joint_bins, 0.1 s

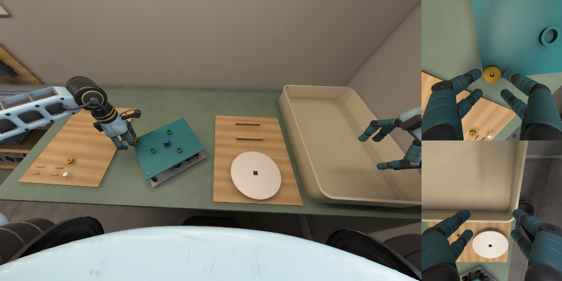R joints 131 102 -105 124 -83 115 24, 315 -421 1039, 0 -1 -100, -100 -1 0, 63, tips 19 -40 131, 19 40 131, -19 40 131, -19 -40 131. L joints 111 77 -119 118 -90 80 -113, 406 331 896, 0 0 -100, -89 -46 0, 31, tips 19 24 131, 19 -23 131, -19 -23 131, -19 23 131. Torso joints 663. Base. Camera 122 3 1350, 55 2 -84, 4 -100 0

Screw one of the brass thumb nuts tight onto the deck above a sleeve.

128 128 128 128 128 128 128 147 128 128 128 128 128 128 128 128 128 128 128 128 132 127 125 131 128 128 177 71 128 128 128 128 128 128 128 128 128 128 128 128 128 128 128 128
